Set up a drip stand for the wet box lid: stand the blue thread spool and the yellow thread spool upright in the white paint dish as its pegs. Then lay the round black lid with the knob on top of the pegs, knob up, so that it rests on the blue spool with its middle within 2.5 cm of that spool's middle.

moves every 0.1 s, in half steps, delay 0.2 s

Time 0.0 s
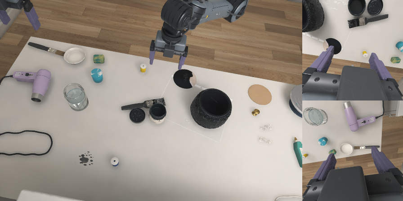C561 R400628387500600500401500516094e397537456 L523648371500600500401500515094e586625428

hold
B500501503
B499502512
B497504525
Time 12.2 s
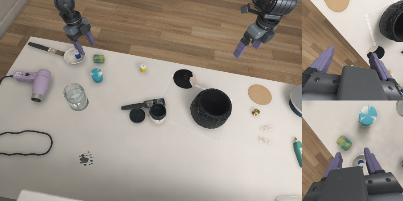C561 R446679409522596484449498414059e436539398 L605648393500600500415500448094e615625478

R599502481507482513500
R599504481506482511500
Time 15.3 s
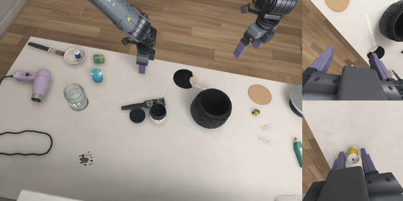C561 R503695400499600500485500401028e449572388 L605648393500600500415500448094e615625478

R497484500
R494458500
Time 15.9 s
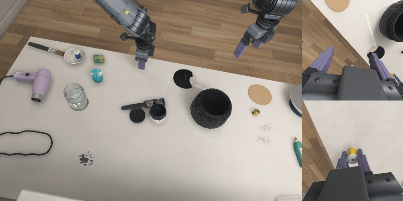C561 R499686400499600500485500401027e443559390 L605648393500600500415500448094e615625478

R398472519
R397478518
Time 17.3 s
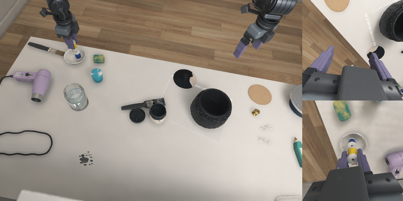C561 R420679414500600500485500401027e437539397 L605648393500600500415500448094e615625478

hold
hold
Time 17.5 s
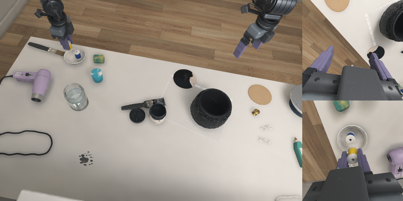C561 R417681415500600500485500401027e437540397 L605648393500600500415500448094e615625478

hold
R500520500
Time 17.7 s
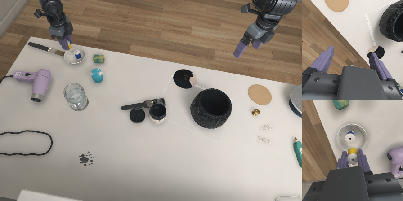C561 R417681415499600500485500401027e437540397 L605648393500600500415500448094e615625478

R499540501499500499500
R500550503
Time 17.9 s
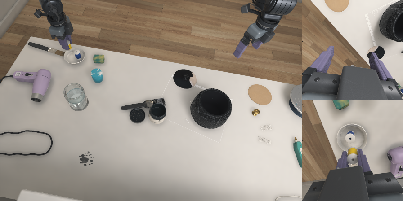C561 R416682415500600500485500401027e437542397 L605648393500600500415500448094e615625478

R500546503
R500536500
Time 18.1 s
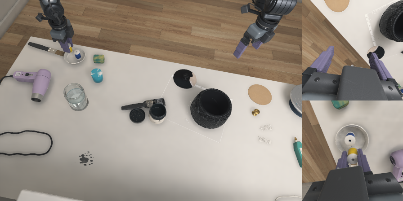C561 R416688415500600500485500401027e437548397 L605648393500600500415500448094e615625478

R500524500
R499514499
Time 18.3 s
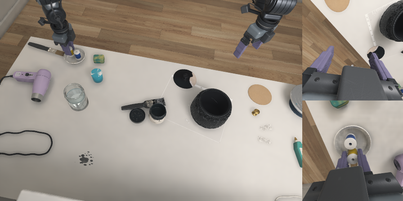C561 R417692415500600500485500401027e437552397 L605648393500600500415500448094e615625478

R500508500500500500516
hold
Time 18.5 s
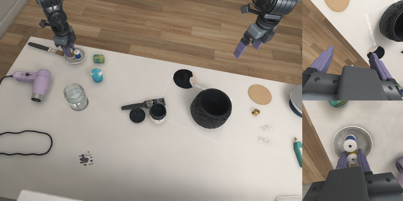C561 R416694415500600500485500401027e437554397 L605648393500600500415500448094e615625478

hold
hold
hold
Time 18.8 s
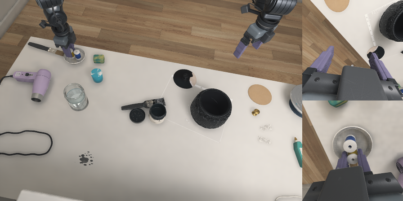C561 R416694415500600500485500401027e437554397 L605648393500600500415500448094e615625478

hold
hold
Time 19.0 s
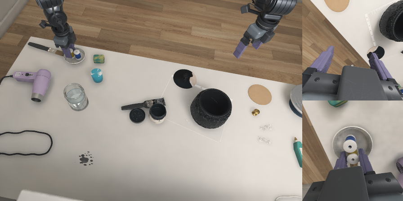C561 R416695415500600500485500401043e437555397 L605648393500600500415500448094e615625478

hold
R500472500
R507446499500500500511
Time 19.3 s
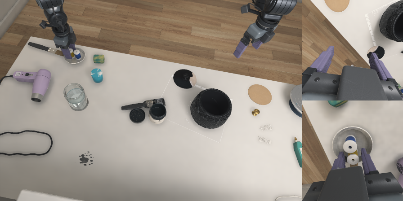C561 R416695415500600500485500401043e437555397 L605648393500600500415500448094e615625478

R534442492
R568450486
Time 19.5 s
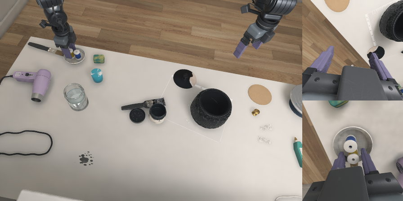C561 R417690415500600500485500401043e437548397 L605648393500600500415500448094e615625478

R591466483
R598480482
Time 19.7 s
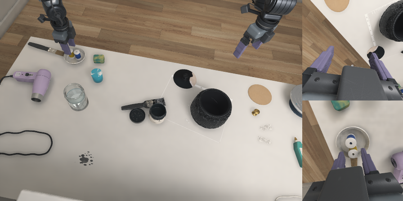C561 R422684414500600499485499401054e437541397 L604648393500600500415500448094e615625478

R600488482
R600492482
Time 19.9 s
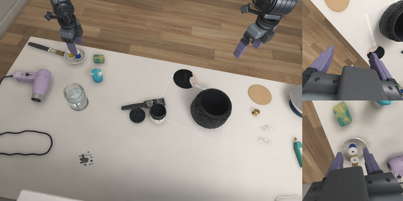C561 R432681412500600499485499401054e437537397 L605648393500600500415500448094e615625478

R602496481
R603498482
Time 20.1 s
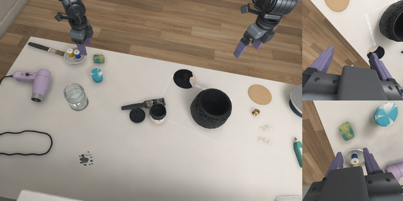C561 R443679410500600499485499401054e437535397 L605648393500600500415500448094e615625478

R602500484
R600502482
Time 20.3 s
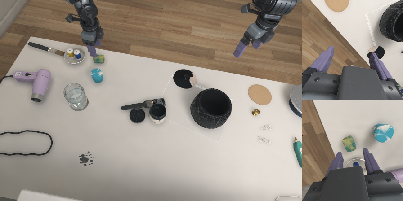C561 R455679408500600499485499401054e437537396 L605648393500600500415500448094e615625478

R602502481
R602502481
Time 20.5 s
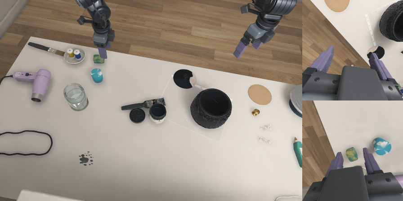C561 R463679407500600500485500401054e437538396 L605648393500600500415500448094e615625478

R600504482
R600506482
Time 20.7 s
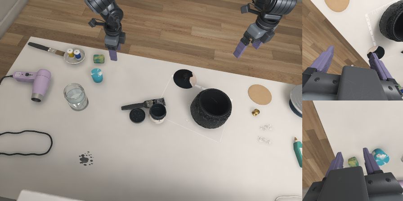C561 R475679405500600500485500401054e438543395 L605648393500600500415500448094e615625478

R602506481
R602506481e540576466
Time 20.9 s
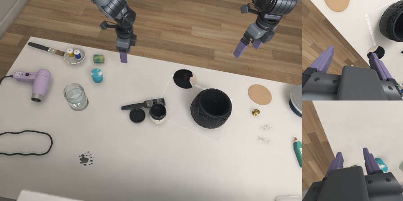C561 R486680403500600500485500401054e439549393 L605648393500600500415500448094e615625478

R602506481e553580462
R602506481
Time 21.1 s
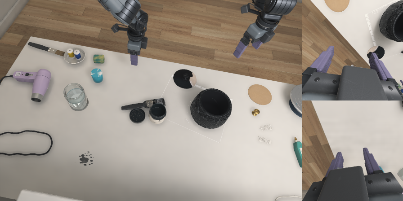C561 R500680401500600500485500401054e444561388 L605648393500600500415500448094e615625478

R599508484501500501500
R600508482
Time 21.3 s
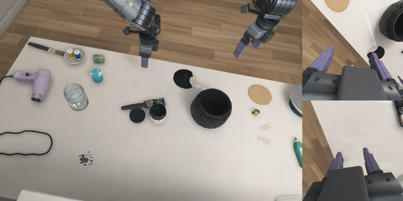C561 R512681398500600499485499401054e451570384 L605648393500600500415500448094e615625478

R602508481
R602508481
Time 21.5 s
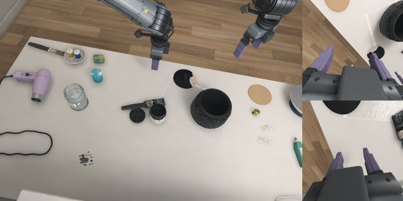C561 R522682396500600500485500401054e459579381 L605648393500600500415500448094e615625477

R599510484
R592510485
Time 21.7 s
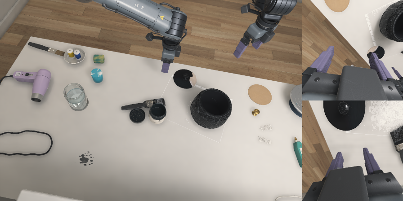C561 R534683394500600500485500401054e469586377 L605648393500600500415500448094e615625477

R576508486
R555506490
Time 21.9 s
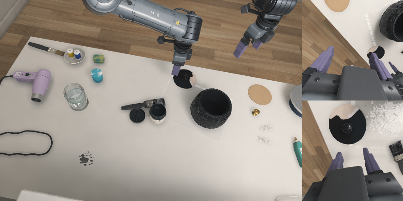C561 R545684392500600500485500401054e479591375 L605648393500600500415500448094e615625477

R528502494
hold
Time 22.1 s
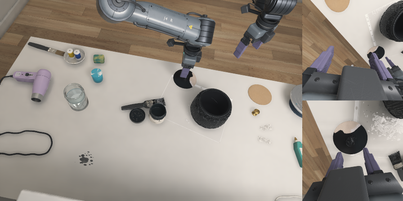C561 R553685391500600500485500401054e485594375 L605648393500600500415500448094e615625477

hold
R499500501
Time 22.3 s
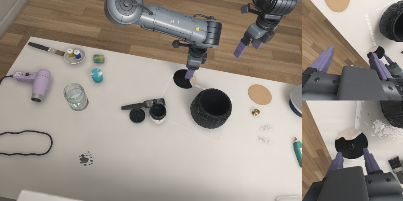C561 R555685391500600500485500401054e487594374 L605648393500600500415500448094e615625478

hold
hold
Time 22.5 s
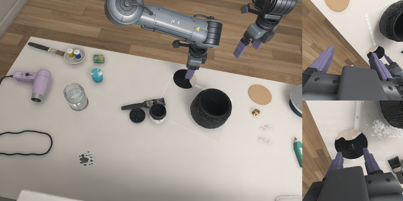C561 R555685391500600500485500401054e486594374 L605648393500600500415500448094e615625478

R499522504
R497544508
